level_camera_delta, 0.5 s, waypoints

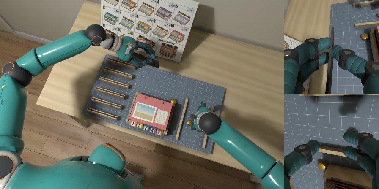R 231 947 205, 8 95 31, -25 32 -91, 32, tips 0 -25 146, 12 24 147, -12 24 147. L 30 817 406, 81 59 -9, -29 26 -92, 0, tips 0 7 145, 12 -7 146, -12 -7 146. Base. Camera 1839, 0 95 30, 100 0 0

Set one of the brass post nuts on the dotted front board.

R483531485465506509499t500500500i500500500m500500500 L551510337552499483500t500476485i500519490m500521489 B500500500
